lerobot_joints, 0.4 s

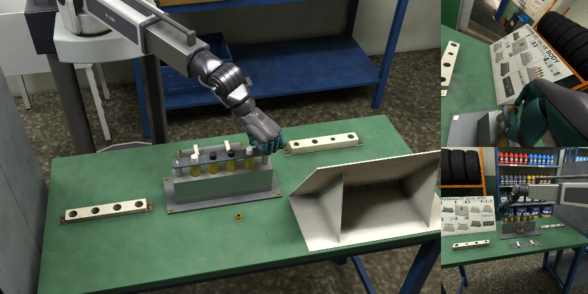R joints -32 86 151 12 -50 -21, 649 431 151, 2 0 -100, 67 74 1, 4, tips 18 31 104, 18 65 105, 6 35 86, -8 31 77, -18 32 69. Torso joints 715. Base. Camera 1531 130 1014, -72 14 -68, 21 98 -1
{"j1.pos": -32.2, "j2.pos": 85.9, "j3.pos": 151.3, "j4.pos": 12.2, "j5.pos": -49.7, "j6.pos": -20.7, "grip.pos": 4, "thumb_x.pos": 17.7, "thumb_y.pos": 31.5, "thumb_z.pos": 104.3, "index_x.pos": 18.4, "index_y.pos": 64.8, "index_z.pos": 104.9, "middle_x.pos": 6.1, "middle_y.pos": 35.2, "middle_z.pos": 85.9, "ring_x.pos": -8.2, "ring_y.pos": 30.9, "ring_z.pos": 77.3, "little_x.pos": -18.1, "little_y.pos": 32.1, "little_z.pos": 69.2, "t1.pos": 715.0, "forward.pos": 0.0, "left.pos": 0.0, "turn_left.pos": 0.0}

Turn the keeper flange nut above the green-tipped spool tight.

{"j1.pos": -31.5, "j2.pos": 85.8, "j3.pos": 154.3, "j4.pos": 16.1, "j5.pos": -50.6, "j6.pos": -26.8, "grip.pos": 0, "thumb_x.pos": 17.7, "thumb_y.pos": 36.5, "thumb_z.pos": 104.3, "index_x.pos": 19.4, "index_y.pos": 58.6, "index_z.pos": 104.0, "middle_x.pos": 6.6, "middle_y.pos": 36.8, "middle_z.pos": 86.8, "ring_x.pos": -8.2, "ring_y.pos": 30.8, "ring_z.pos": 77.5, "little_x.pos": -18.0, "little_y.pos": 32.0, "little_z.pos": 70.8, "t1.pos": 715.0, "forward.pos": 0.0, "left.pos": 0.0, "turn_left.pos": 0.0}
